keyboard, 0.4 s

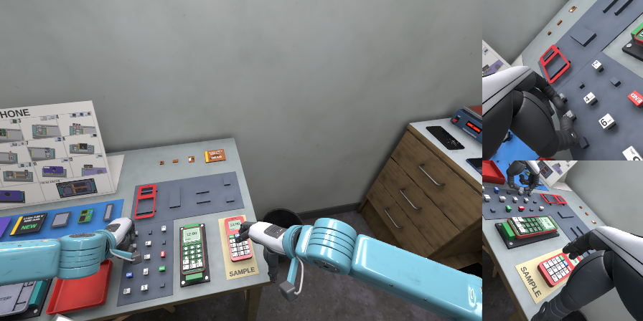R 34 547 228, -17 98 -7, -63 -6 77, 96, tips 15 -12 123, 21 106 124, 4 106 125. L -297 617 288, 0 100 1, 18 1 -98, 6, tips 17 -32 106, 18 -62 108, 6 -43 74. Base. Camera 1455, 0 71 71, 100 0 0

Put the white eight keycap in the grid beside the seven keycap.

L> f5
